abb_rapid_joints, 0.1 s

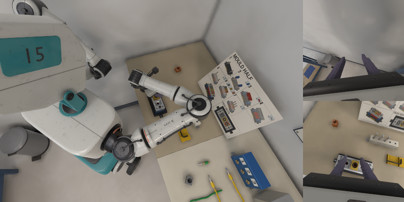R joints 107 35 -102 128 -104 96 125, 423 -174 991, 40 -27 -88, -55 -84 0, 54. L joints 142 9 -123 128 -53 95 161, 274 227 1066, 1 73 -69, 96 -21 -20, 67. Torso joints 371. Base. Camera 34 -355 1780, 36 21 -91, 52 -85 1
T_ROB_R: MoveAbsJ [107.1,34.7,-102.3,128.3,-103.7,96.3,125.3], vmax, fine, tool0;
T_ROB_R: g_MoveTo 53.8;
T_ROB_L: MoveAbsJ [142.3,8.9,-122.7,128.2,-53.0,95.1,161.5], vmax, fine, tool0;
T_ROB_L: g_MoveTo 66.7;
Set_torso [370.5];
Set_base [0.0,0.0,0.0];

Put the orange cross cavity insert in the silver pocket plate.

T_ROB_R: MoveAbsJ [106.9,37.7,-103.0,126.9,-108.5,91.7,113.4], vmax, fine, tool0;
T_ROB_R: g_MoveTo 63.1;
Set_base [0.1,0.0,0.0];
